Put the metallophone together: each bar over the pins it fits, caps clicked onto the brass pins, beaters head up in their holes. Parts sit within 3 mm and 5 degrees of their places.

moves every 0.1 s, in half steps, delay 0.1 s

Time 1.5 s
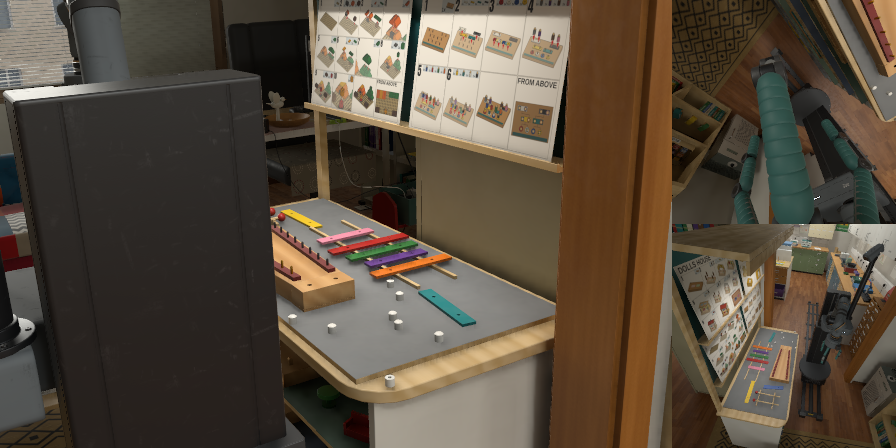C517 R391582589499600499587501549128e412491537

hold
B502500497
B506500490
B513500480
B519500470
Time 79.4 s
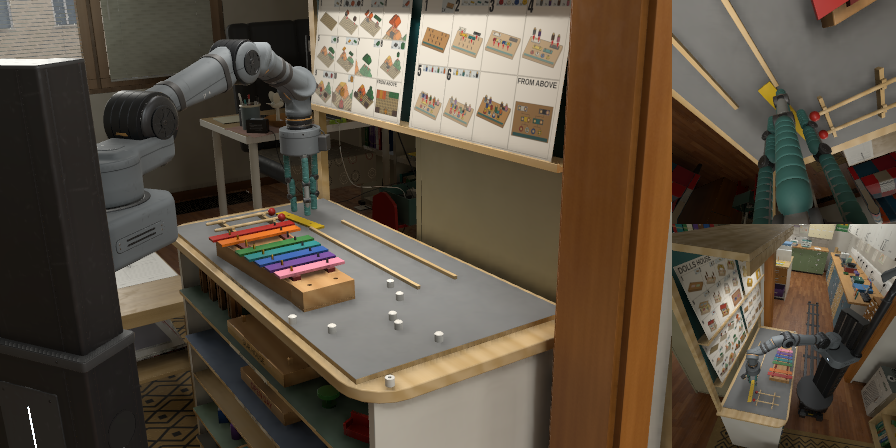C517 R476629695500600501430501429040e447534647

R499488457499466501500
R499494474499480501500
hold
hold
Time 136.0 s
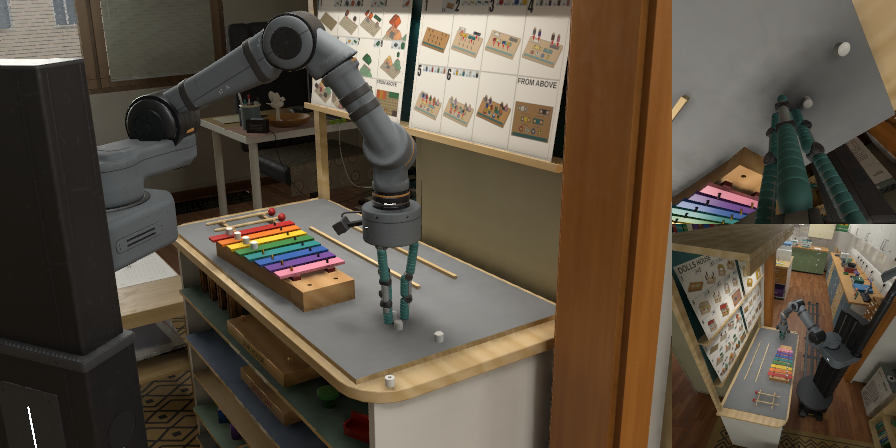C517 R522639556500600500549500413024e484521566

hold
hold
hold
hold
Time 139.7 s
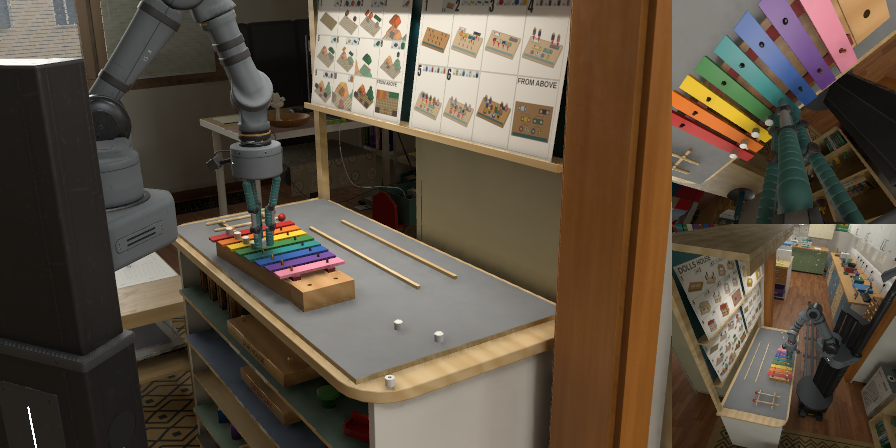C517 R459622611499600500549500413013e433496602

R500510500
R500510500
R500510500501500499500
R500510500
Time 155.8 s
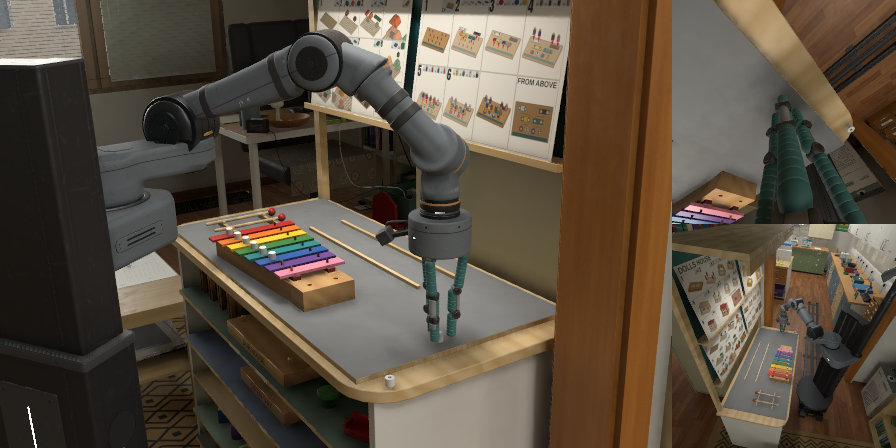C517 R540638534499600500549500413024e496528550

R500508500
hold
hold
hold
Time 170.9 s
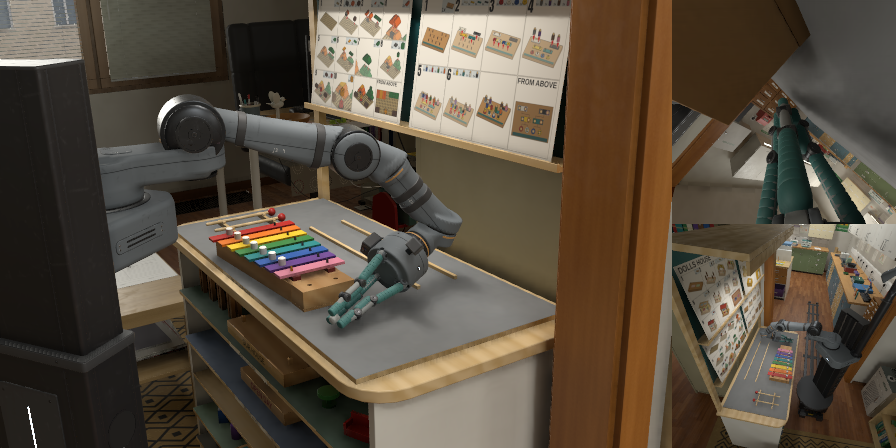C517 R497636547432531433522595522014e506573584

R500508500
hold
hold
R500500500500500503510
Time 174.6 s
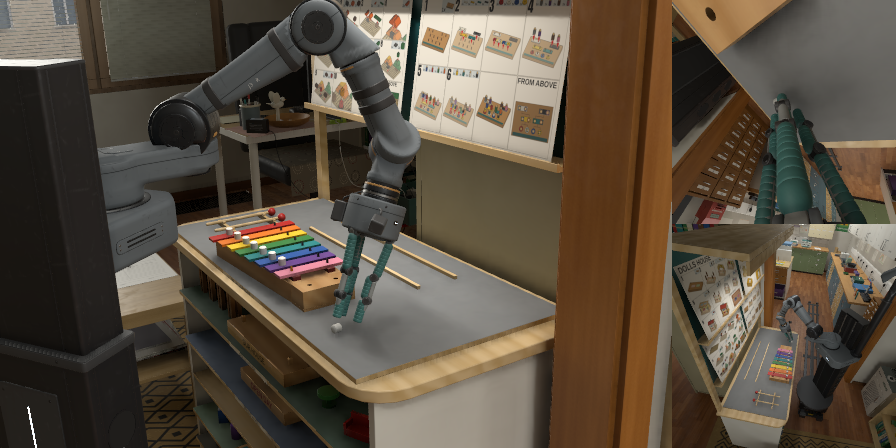C517 R501633547471592475567538564028e493513567

R485498498523498474500
R483496496524498476500
R486496496521498478500
R489498494515498484500
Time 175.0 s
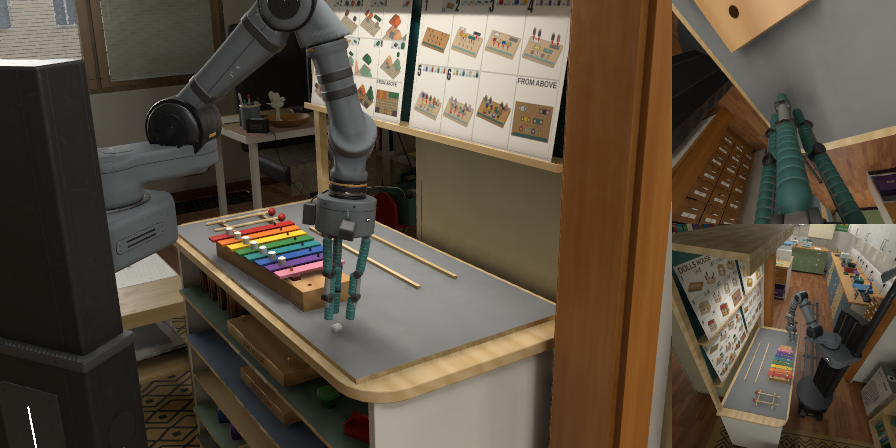C517 R497632546493600493571510569028e482503555

R493500495509500489500
R497502497506500495500
hold
hold
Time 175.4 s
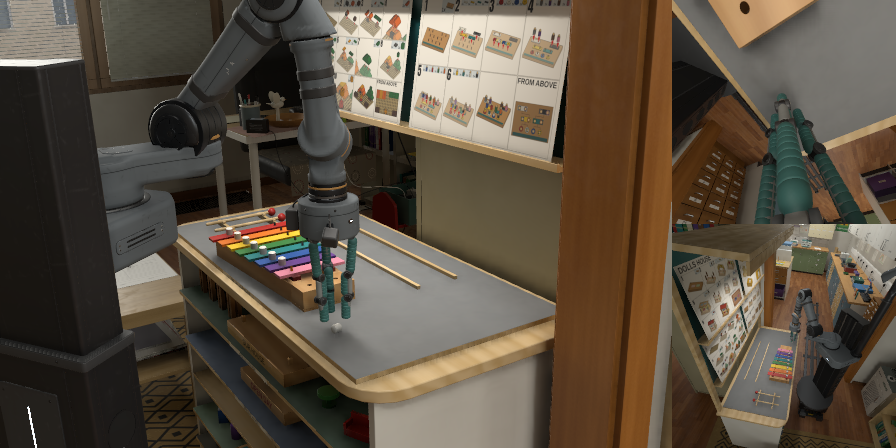C517 R495632545500600499571500570028e482501550

R499500501500500500500
hold
hold
hold
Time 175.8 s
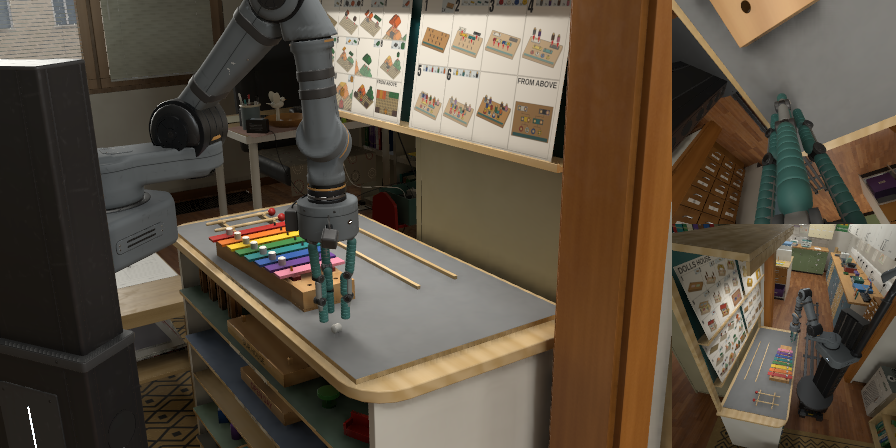C517 R495632545500600500571500570028e482501550

R496502496500502500500
R493506490
R492506488500502500500e496506493
R495504491500502500500e493504498
Re496504501
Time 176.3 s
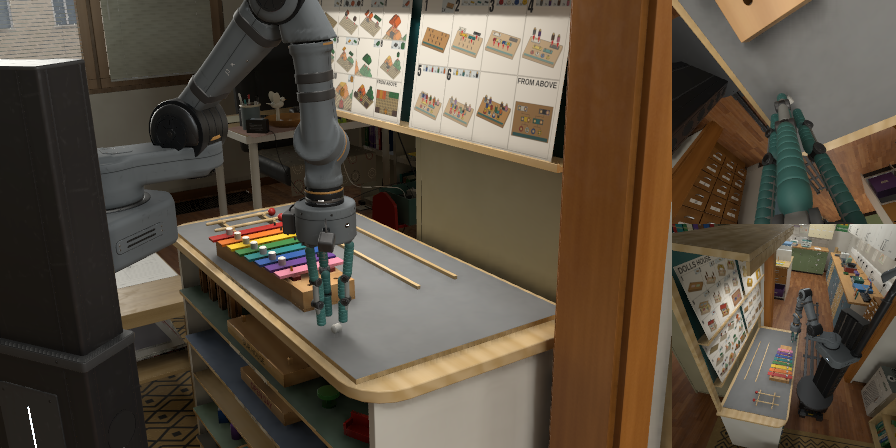C517 R494633543500600500572500569028e482502548

hold
hold
hold
hold
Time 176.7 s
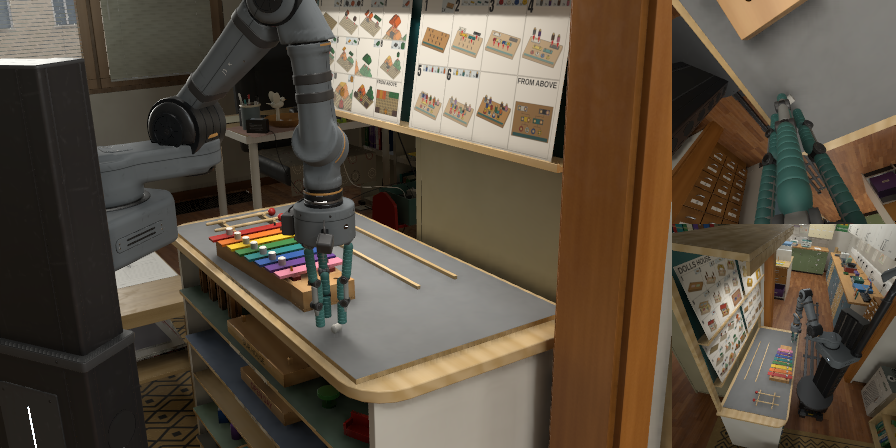C517 R494633543500600500573500569028e481502549

hold
R501502499
R501506499500498500500
R501510499
R500510500
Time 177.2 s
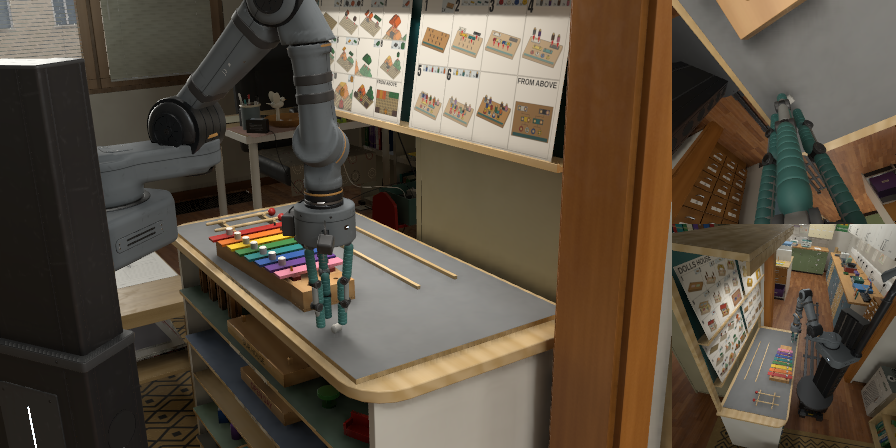C517 R494634543500600500572500569028e482503548

R500510500
R500510500
R500512500
R500512500
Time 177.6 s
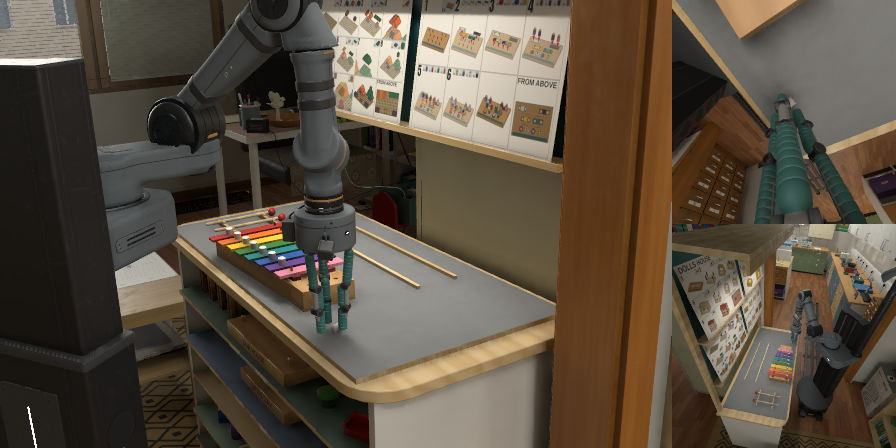C517 R494637543500600500572500569028e484505548

R500510500
R500508500
hold
hold
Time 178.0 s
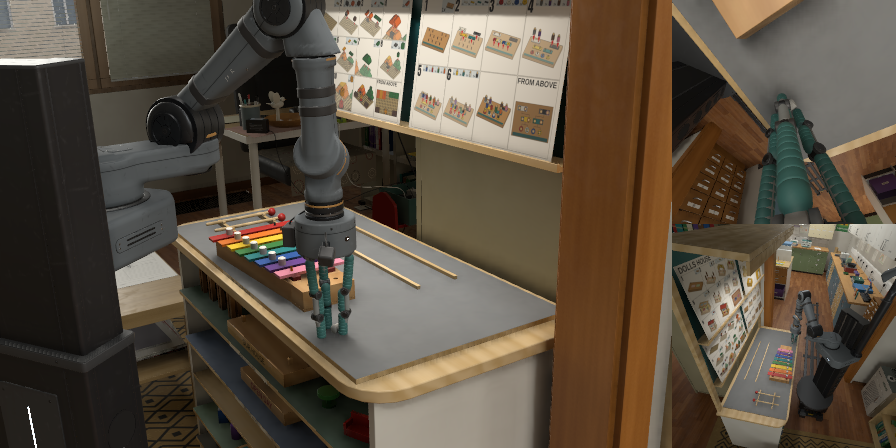C517 R494639543500600500572500569028e484507548

hold
R500500500500500500484
hold
hold
hold
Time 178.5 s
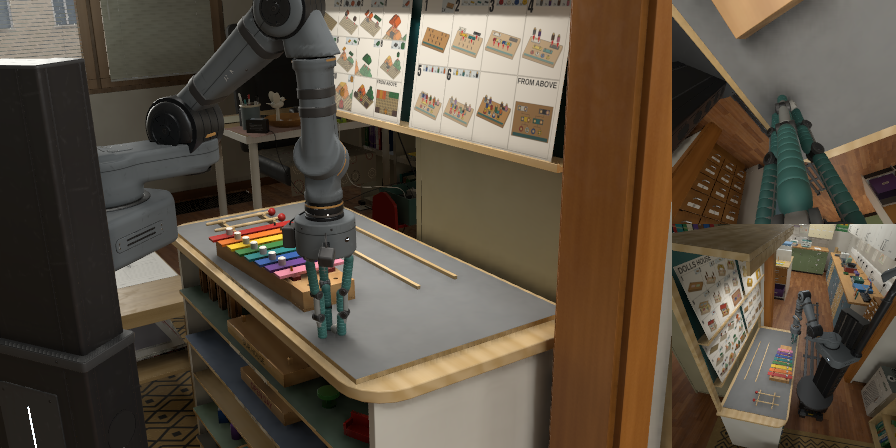C517 R494639543500600500572500569019e484507548

hold
hold
hold
R500500500500500500504
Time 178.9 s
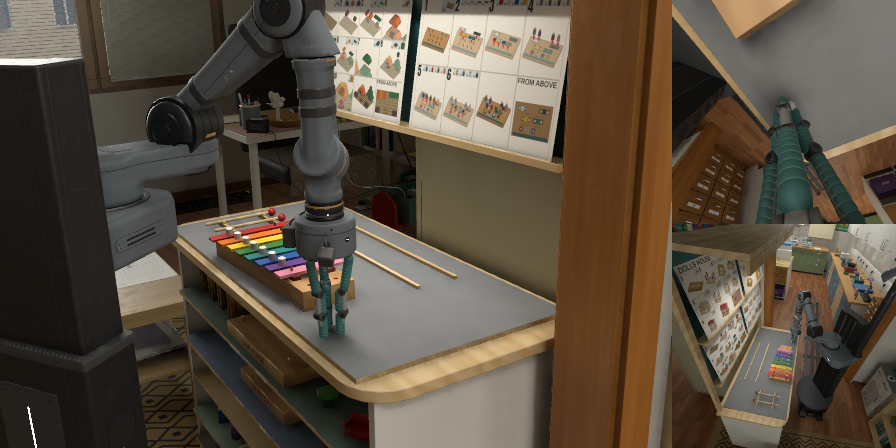C517 R494639543500600500572500569018e484507548

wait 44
R500488500500502503500
R500480500501504504500
R500484500501510510500
R497494500502518517500
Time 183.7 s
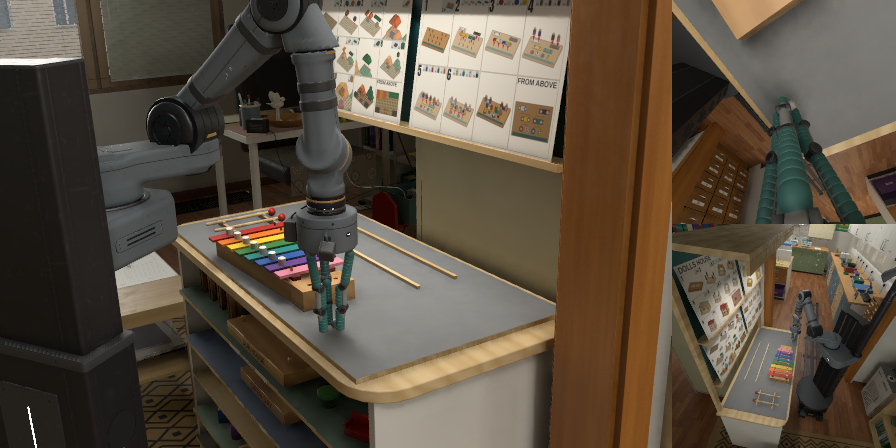C517 R494636543496600500575503566018e483505549

R497498500503522521500
R499498501503524524500
R499498501503524524500
R499500501504526526500
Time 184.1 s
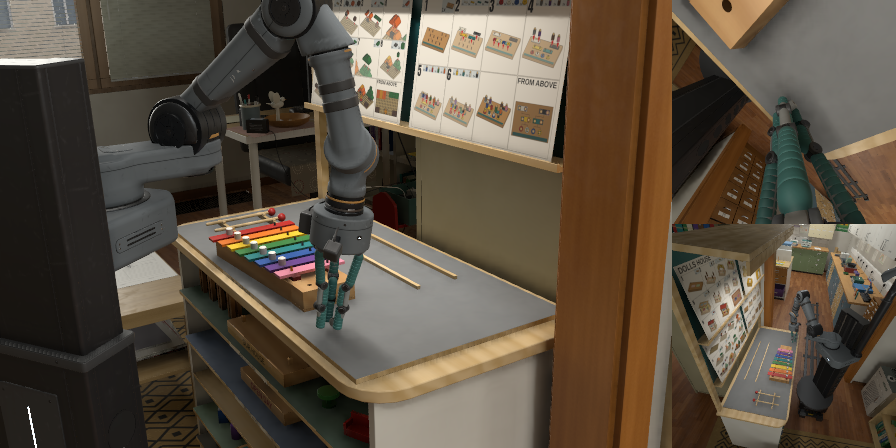C517 R494635543481598504583514554018e487507548

R499500501504526526500
R499500501501524526500
R497500503501524526500
R498500504503526527500
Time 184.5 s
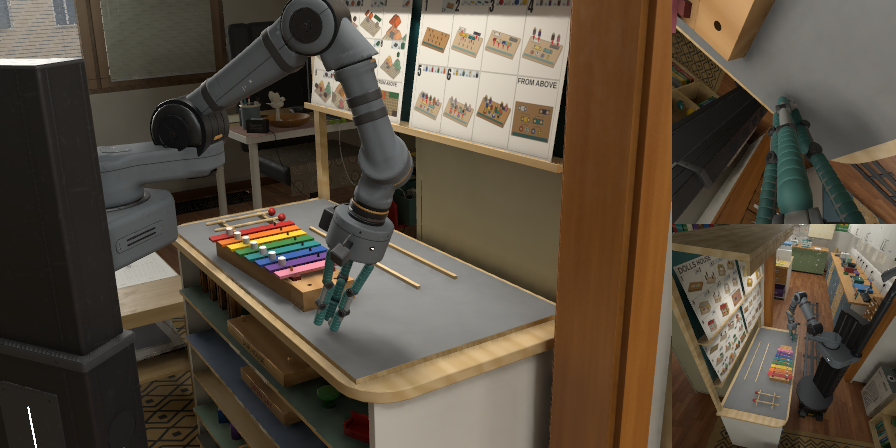C517 R493635544461591512587533536018e496515544

R498500504503526527500
R498500504501524526500
R498500504501524526500
R498500504501524526500
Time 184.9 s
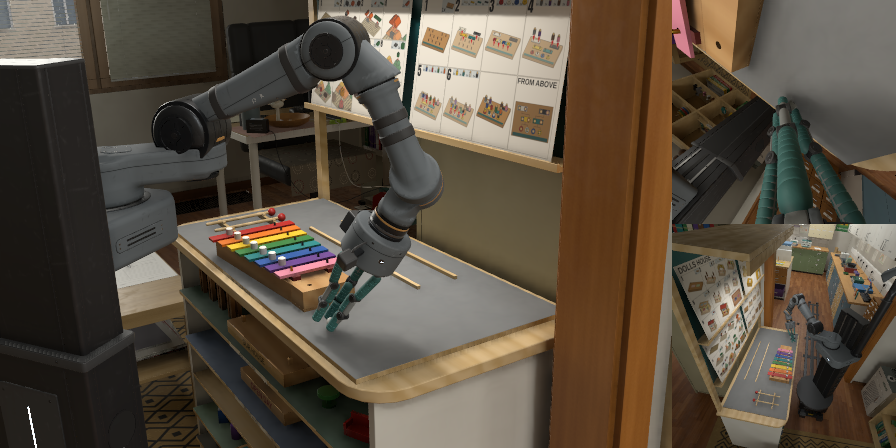C517 R493635545448583520585548522018e501522540

R498500504501526526500
R500500506503526527500
R500500506503524527500
R498500504501524526500
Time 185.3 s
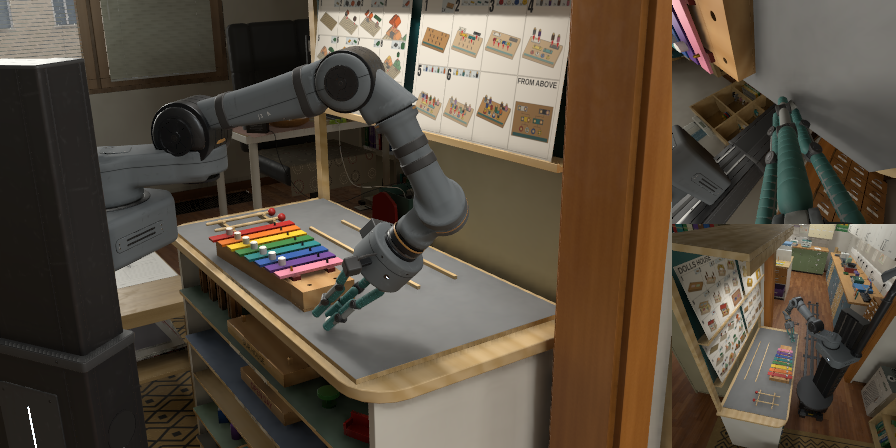C517 R493634546435568534574567506018e507537532

R500500506500526527500
R500500506500526527500
R500500506500524527500
R500500506500524527500
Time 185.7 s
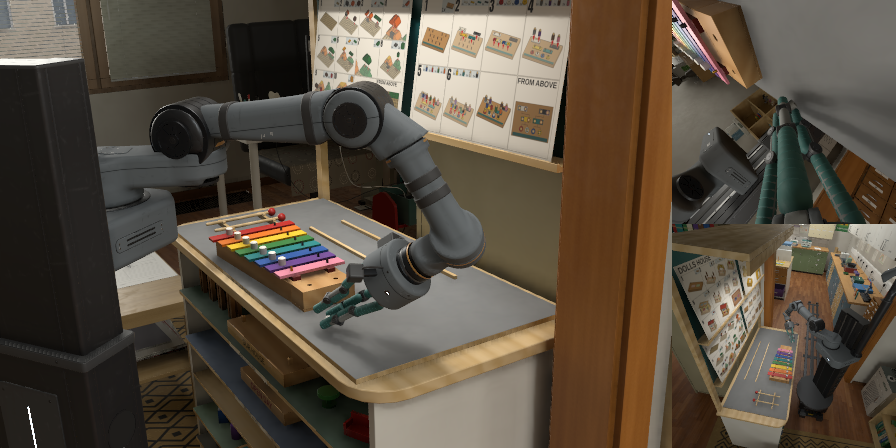C517 R493634547430554546558581493018e509549525

R500502506499524525500
R500502506499526525500
R501500504500526527500
R501502501499524525500
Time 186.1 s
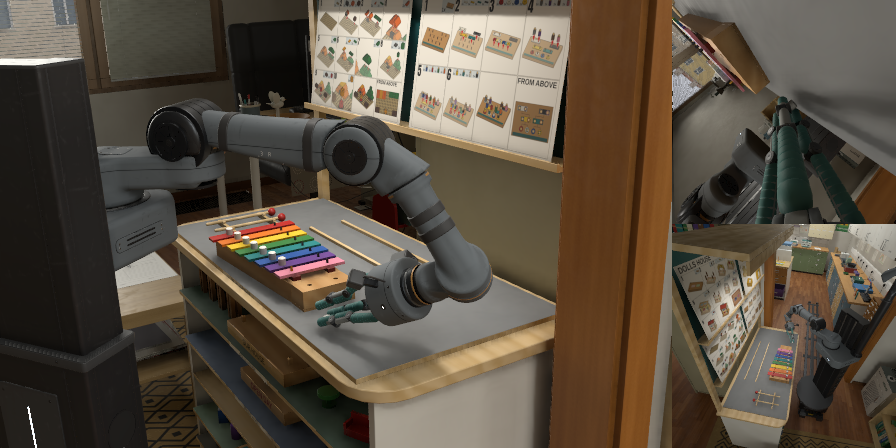C517 R493634548430542557540590484018e509558521

R500502503499520523500
R501502504499516517500
R501502501499512511500
R501502501
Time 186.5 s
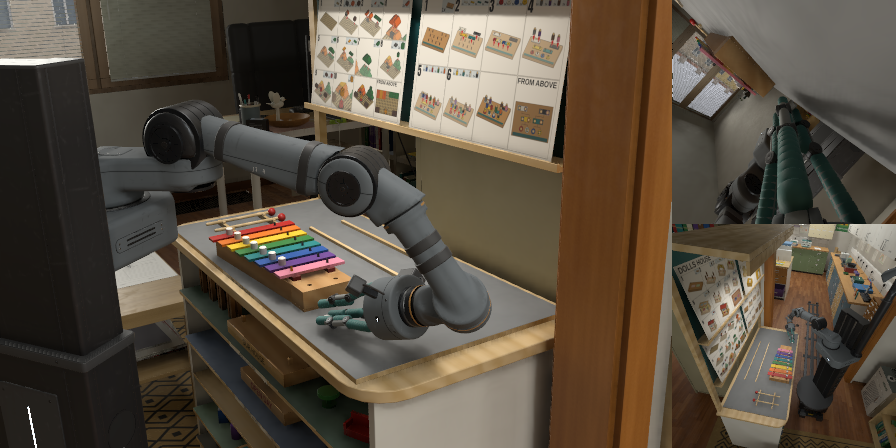C517 R493635549433531567522595478018e506569514

hold
R500500500500500500500
hold
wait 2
R500502500
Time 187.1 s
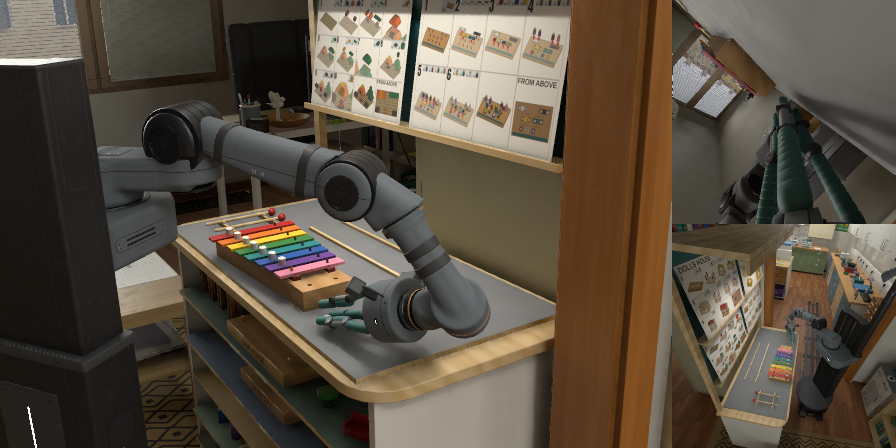C517 R494635549433531568522595478018e506569514

R500506500499502501500
R500510500
R500510500500500500500
R500508500
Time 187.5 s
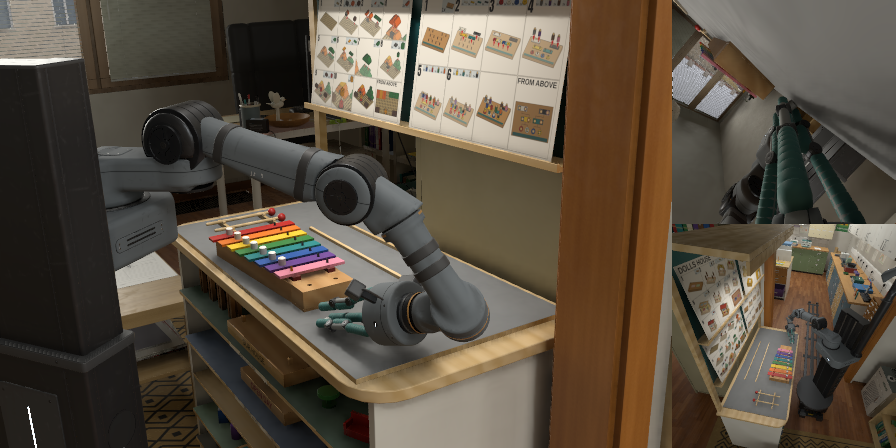C517 R494636549433531568521595478018e505571514

hold
R500500500
hold
hold
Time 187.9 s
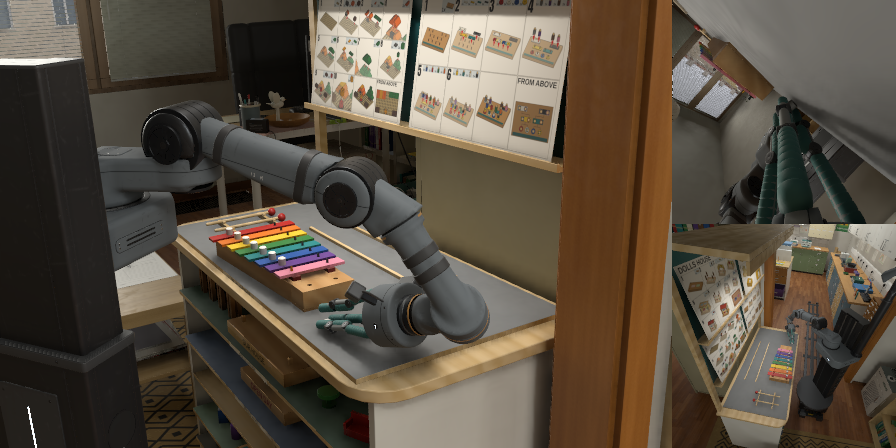C517 R493637549433530568521595478018e505571514

hold
hold
hold
R500500500500500500510
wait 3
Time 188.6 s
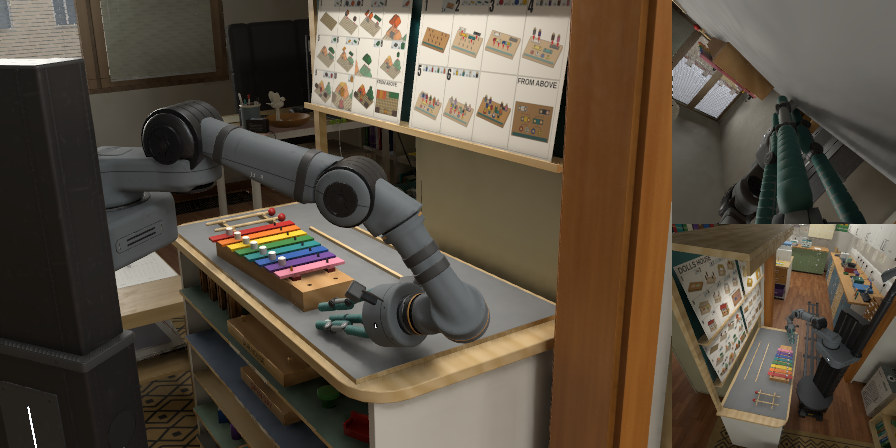C517 R493637549433531568521595478024e505571514

hold
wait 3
R510492491
R521484481499500499500
R518484481495496491500
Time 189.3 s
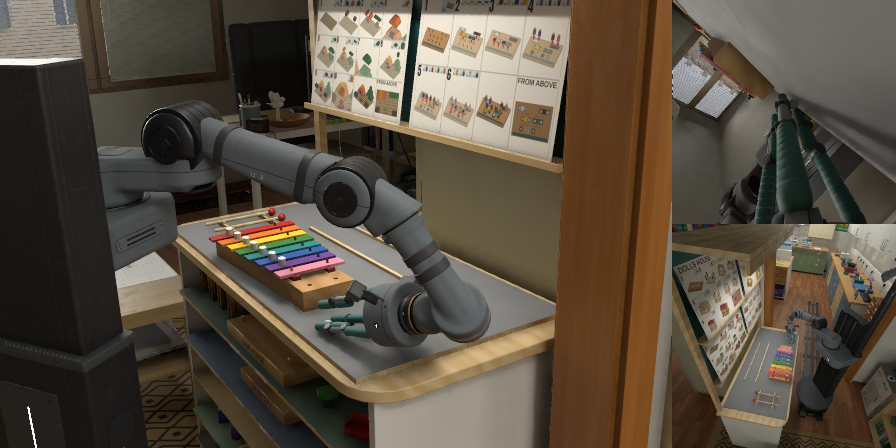C517 R495635547433531568521595478028e505572513

R511488488492492483500
R503494497489488475500
R497498503486486472500
R496498504483484469500
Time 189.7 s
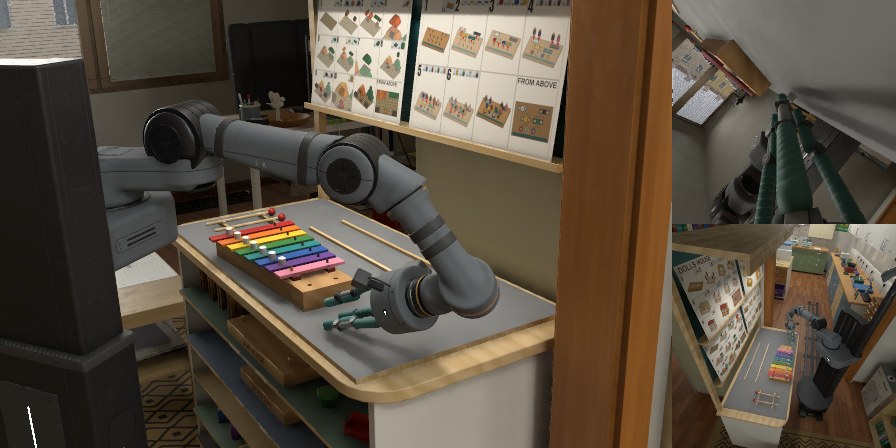C517 R497633545435545561537589473028e508555517

R494498505483484469500
R495500507483484469500
R494500505483484469500
R494500505482484468500
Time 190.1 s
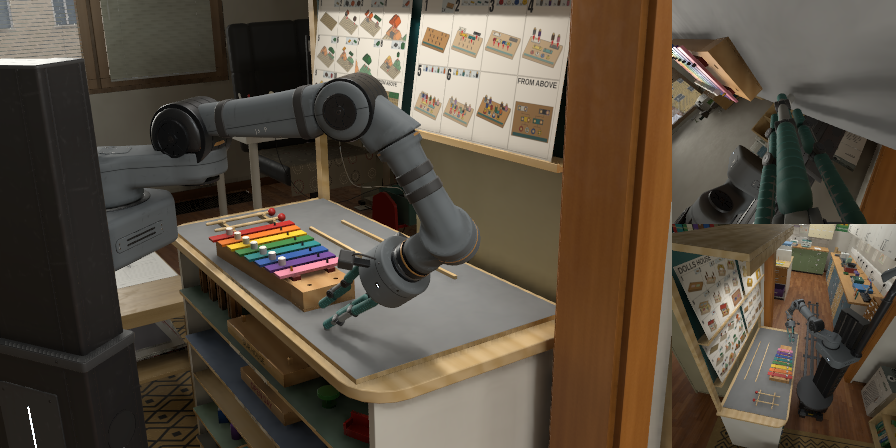C517 R496633546441564549557576469028e506540525

R496500504482484468500
R497500505482484471500
R498500504482484471500
R497500503483486469500
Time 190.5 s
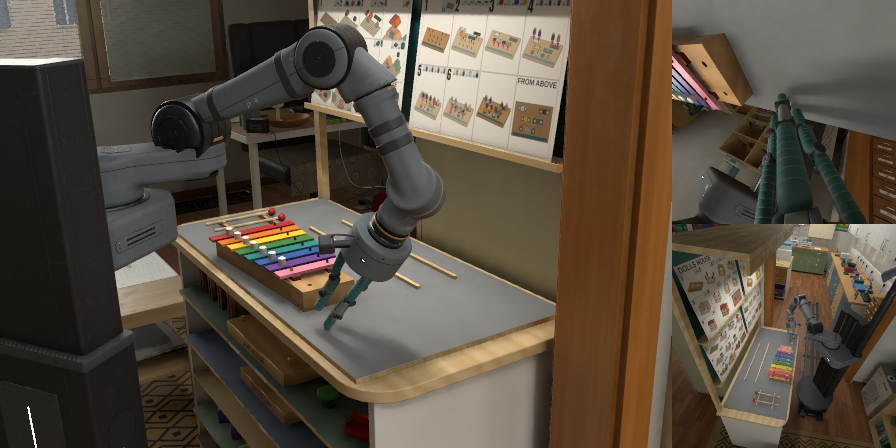C517 R494634548456584531579553468028e496520539

R497498503483486469500
R499498501483484469500
R500498503483484469500
R500496503483486469500
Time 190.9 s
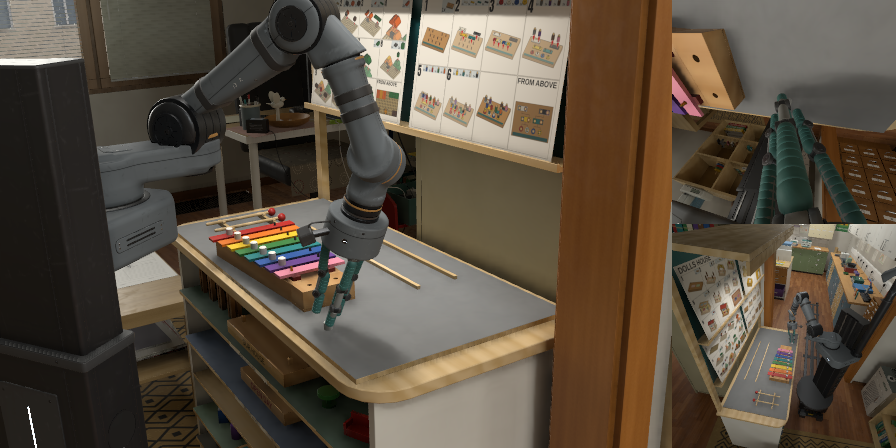C517 R494634548476596516592528472028e486509549

R498496504483486472500
R498498504486488475500
R498498504488490481500
R499498501492494488500
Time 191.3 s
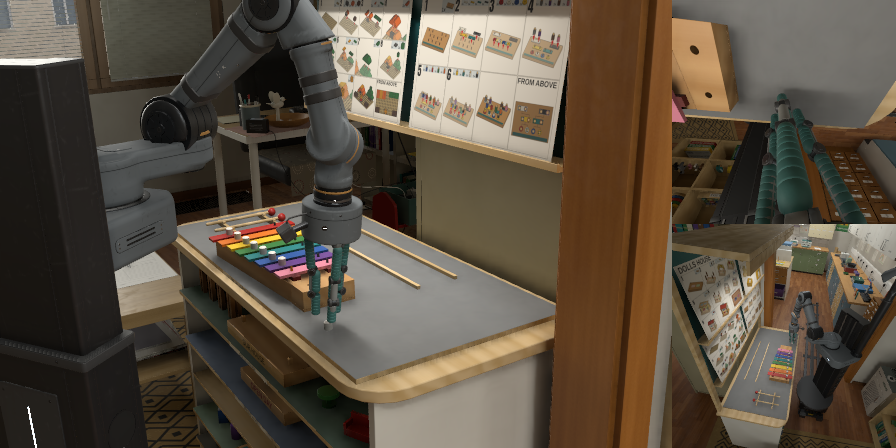C517 R493633549494600504597507478028e479504554

R499500501496496493500
hold
hold
hold
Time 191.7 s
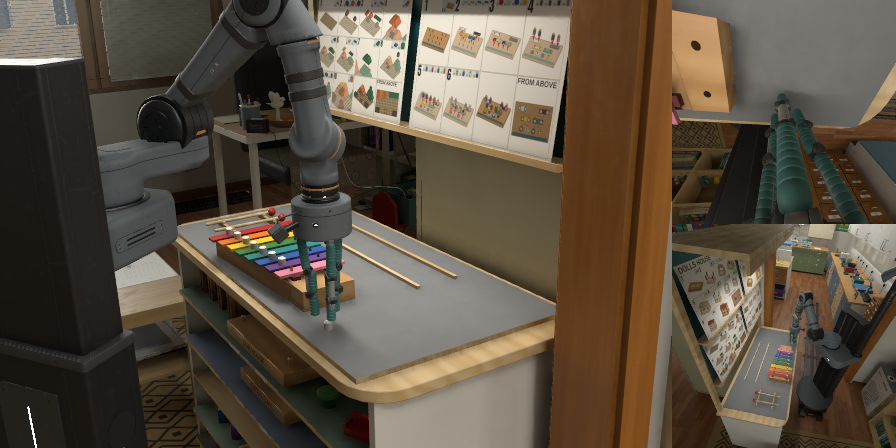C517 R493633549500600500598500481028e476503557

hold
hold
R500500500500500500496
hold
hold
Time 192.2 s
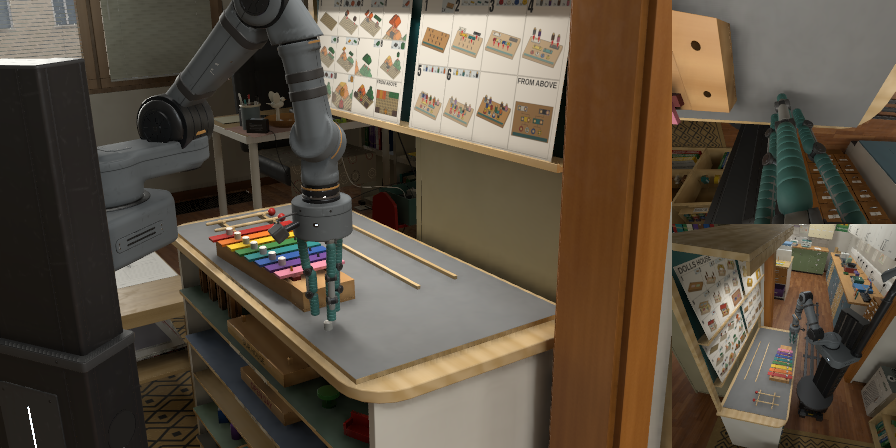C517 R493633549500600500598500481025e476503557

R500502497
R502504496499500501500
R502508496
R500510500
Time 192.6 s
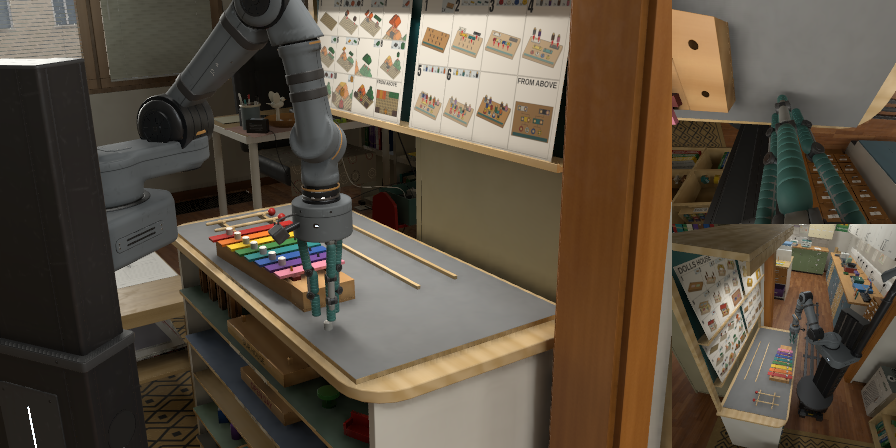C517 R493633549500600500598500481024e476503556

R500510500
R500510500
R500510500
R500510500
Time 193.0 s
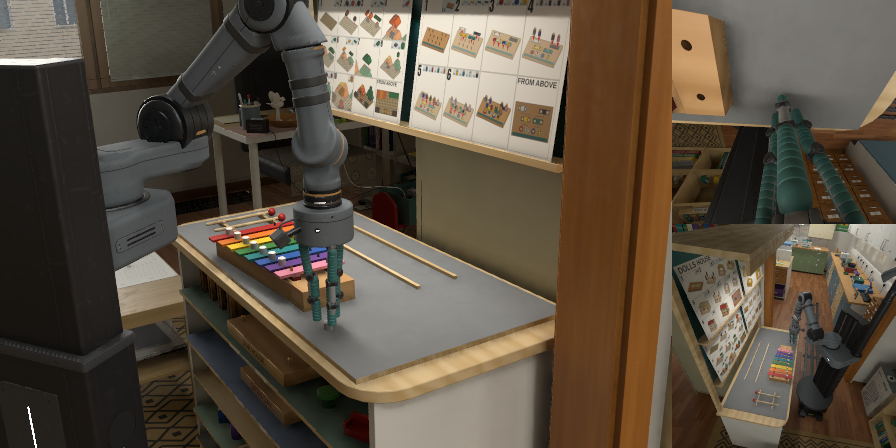C517 R493636549500600500598500481024e478506556

R500510500
R500510500
R500510500
R500508500
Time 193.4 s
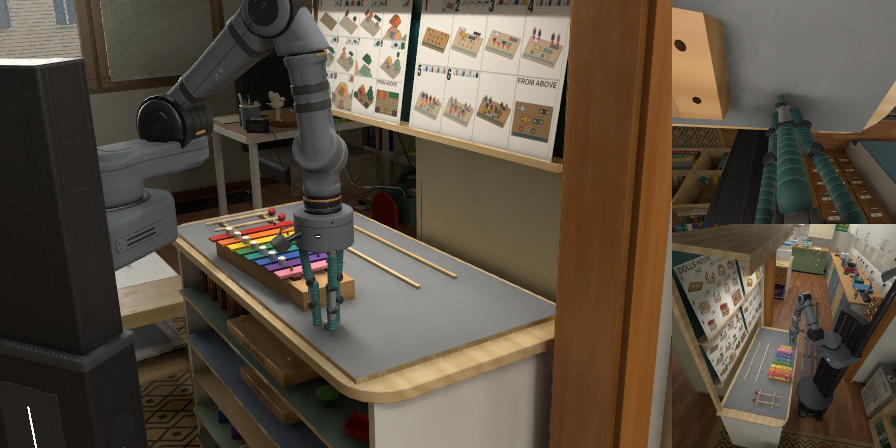C517 R493638549500600500598500481024e479507555

hold
hold
hold
R500500500500500500484
hold
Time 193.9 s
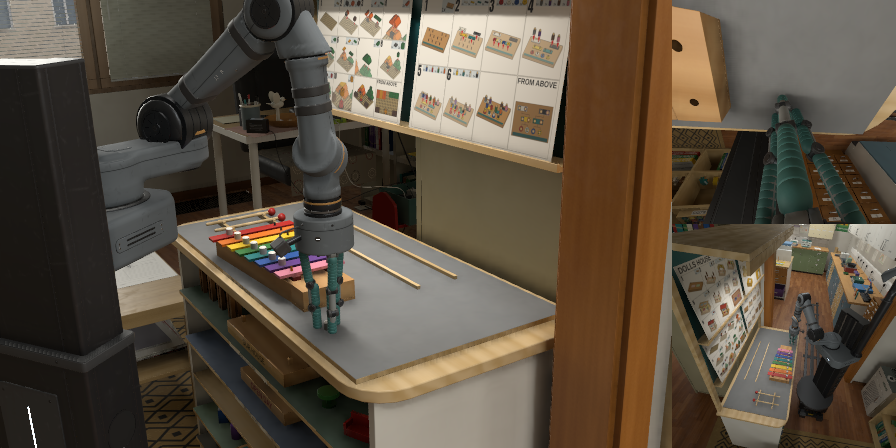C517 R493639549500600500598500481024e480508555

hold
hold
hold
hold
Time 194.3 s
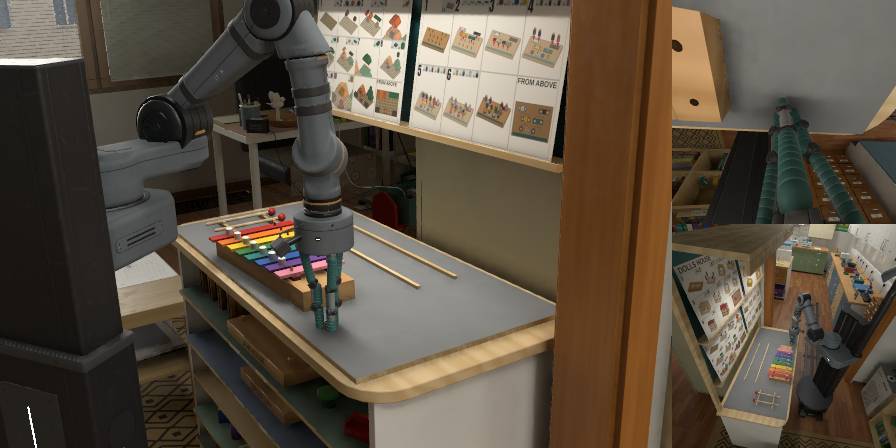C517 R493639549500600500598500481014e480508555

hold
hold
hold
hold
R500488500
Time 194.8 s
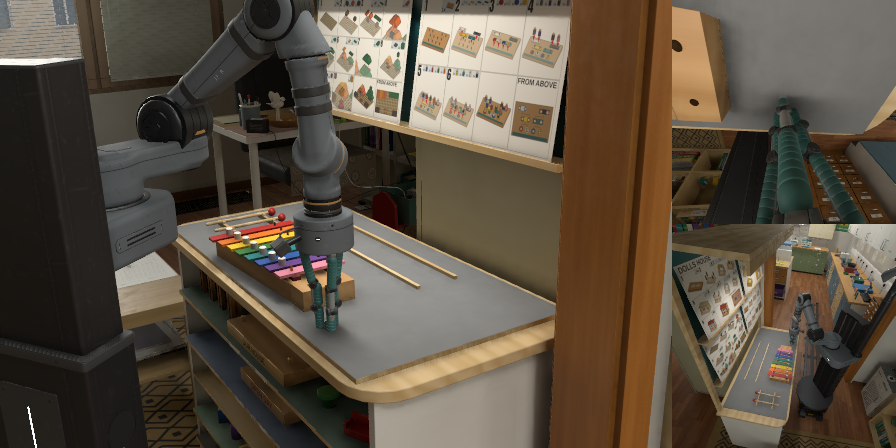C517 R493639549500600500598500481013e480508555

R499476501500496500500
R497472505500488500500
R494472514500480500500
R489472529500474500500
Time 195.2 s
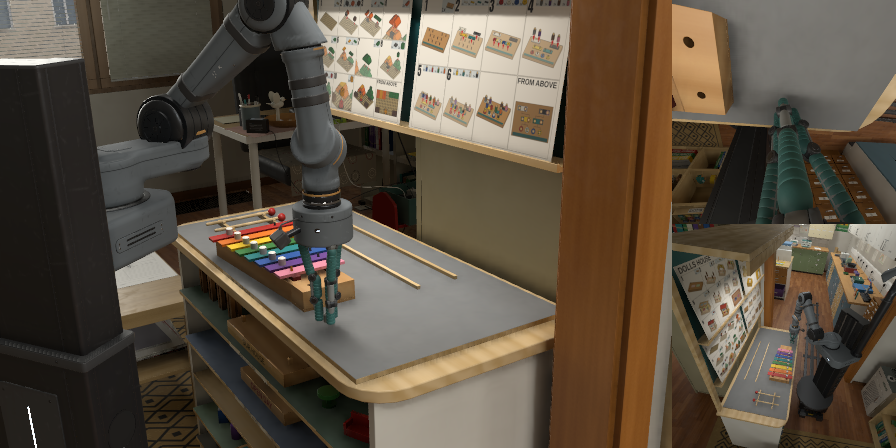C517 R492634550500600500599500488013e476503557

R482474543501468501500
R477474553501466501500e464476546
R474476561500468500500e456482556
R469476568500470500500e446484562
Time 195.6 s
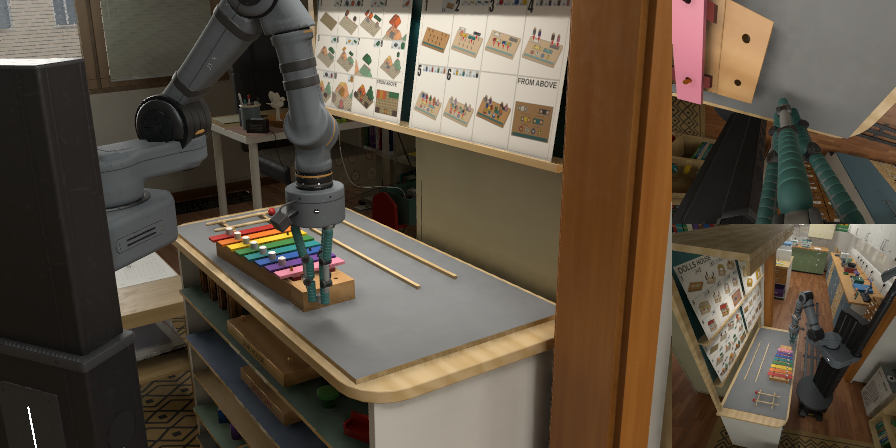C517 R489629558500600500600500509013e471499564

R466476570499468501500e443486565
R463478573499468501500e446488562
R465482575500470500500e444492558
R468486563501474501500e454490544
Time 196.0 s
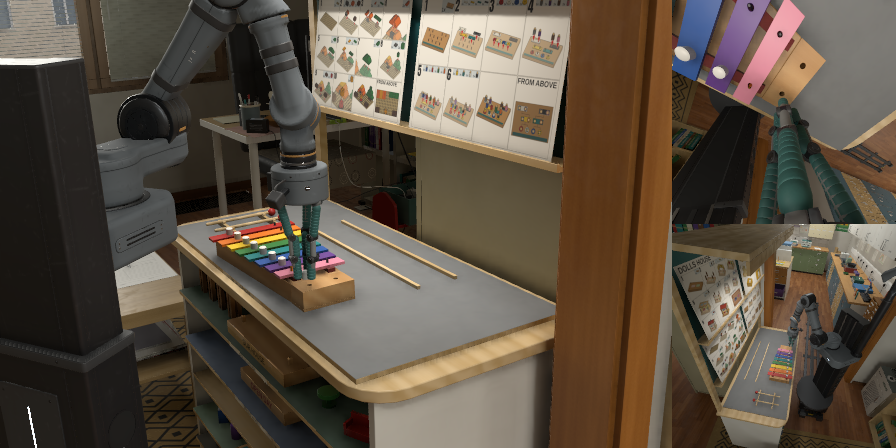C517 R482623574500600499595500533013e458495578

R472490549501478501500e467498532
R484496533501486501500e476498521
R492498518500494500500
R495500507
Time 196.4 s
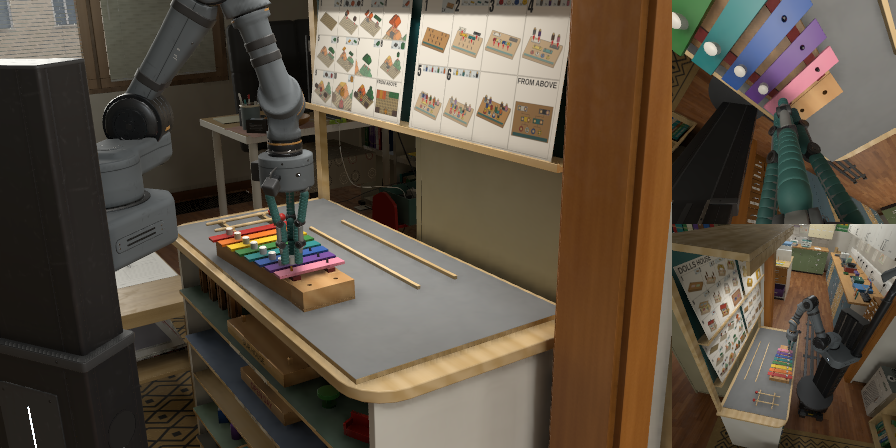C517 R476621585500600499588500548013e450494586

hold
hold
hold
hold
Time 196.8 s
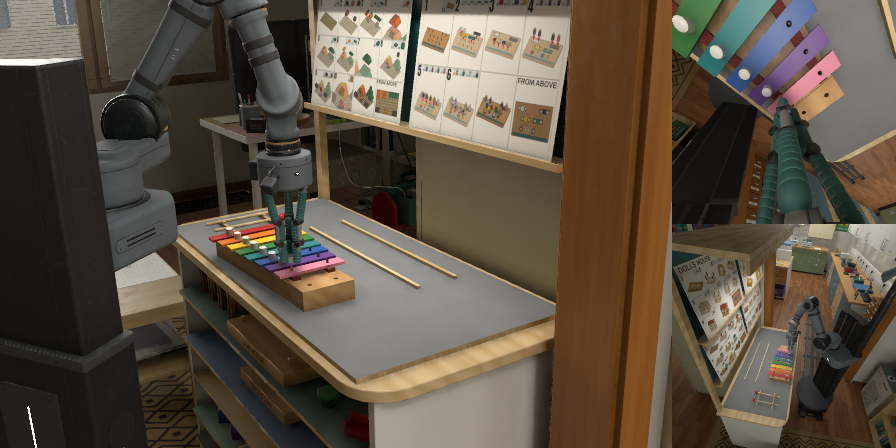C517 R475621586500600499588500548013e449494587

R500502500500498500500
R500506500
R500510500
R501510501
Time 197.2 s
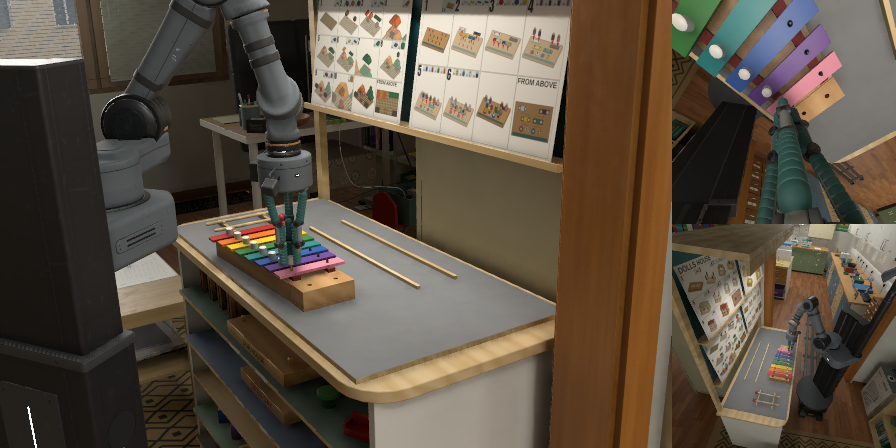C517 R475622586500600499587500549013e450495587

R501510501
R500508500
R500508500
R500510500
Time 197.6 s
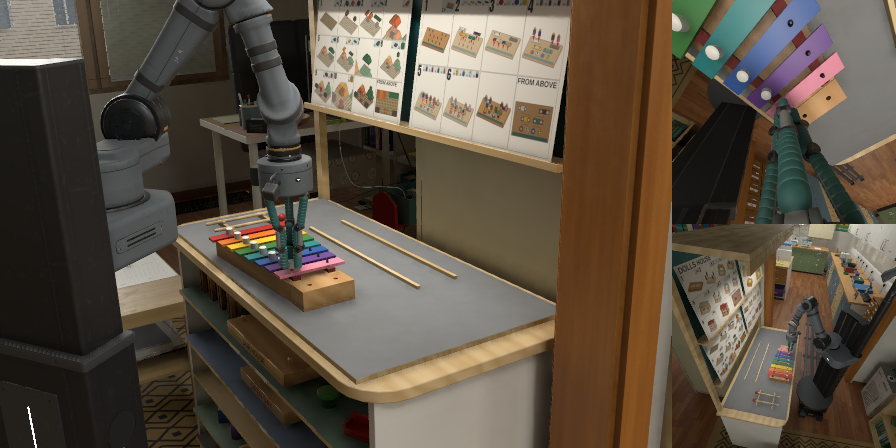C517 R475624586500600499587500549013e452496587

R500510500
R500508500
R500508500
hold
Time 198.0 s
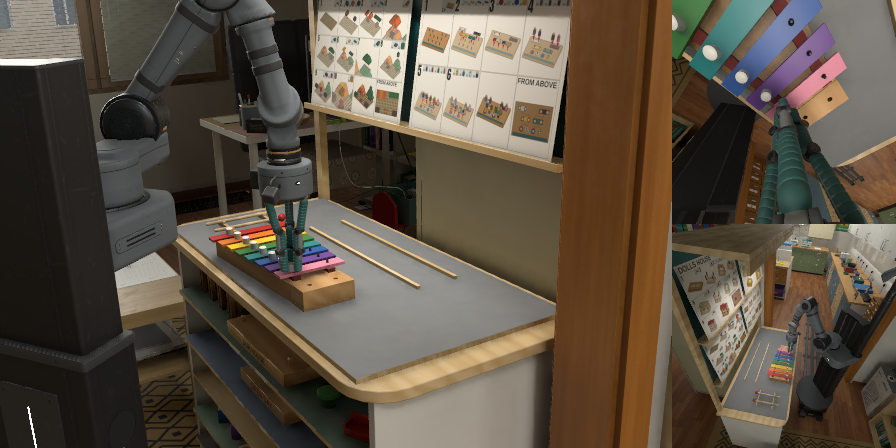C517 R475625586500600499587500549013e453497587

hold
R500502500
R500498500
hold
hold
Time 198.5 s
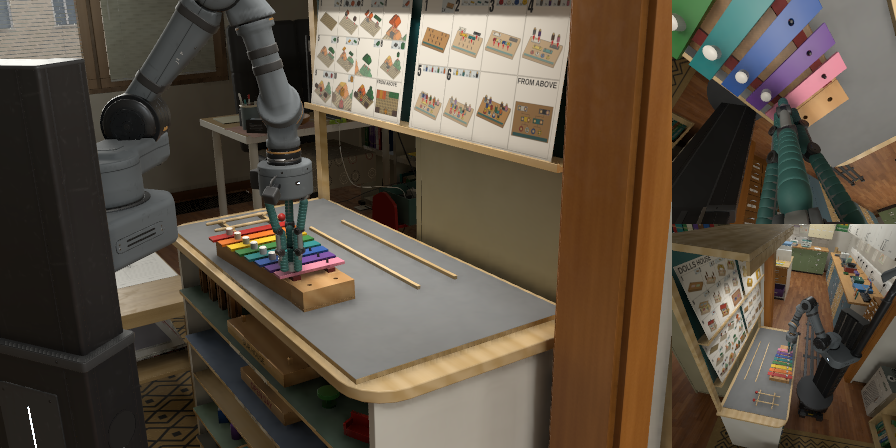C517 R475625586500600499587500549013e453497587

R500496500500500500510
hold
hold
hold
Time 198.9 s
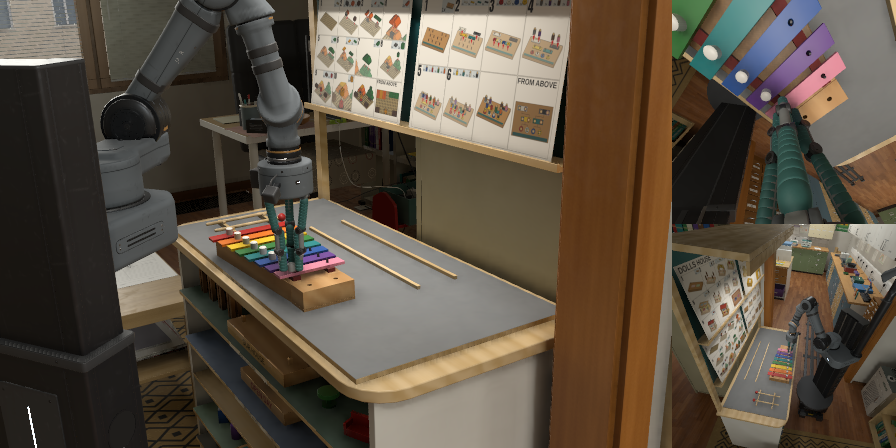C517 R475625586500600499587500549024e452497587

hold
hold
R500488500500500500505
R500476503501496501500
R498476510501488501500
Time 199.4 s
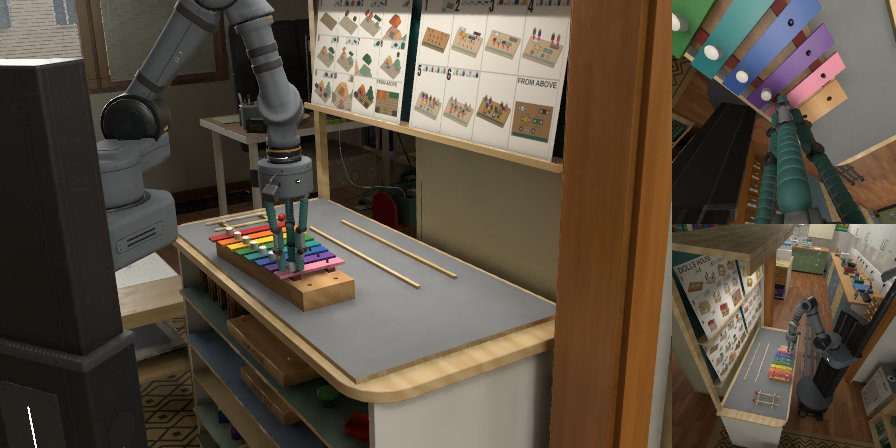C517 R475624586500600499587500549024e451496587

R497484521501482501500
R495490545501474501500
R494492568504466502500
R491496583504464502500
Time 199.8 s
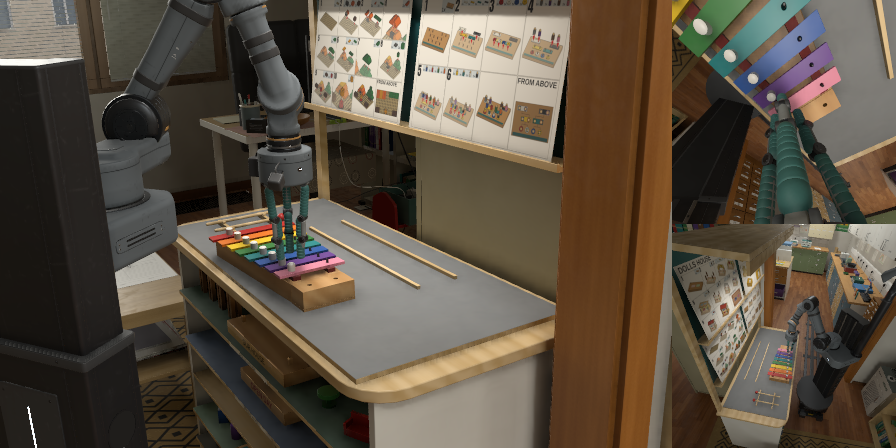C517 R474619593499600501577500563029e447493592

R489498590503464503500
R491500594504464504500
R491500597504464504500
R490502600504464504500
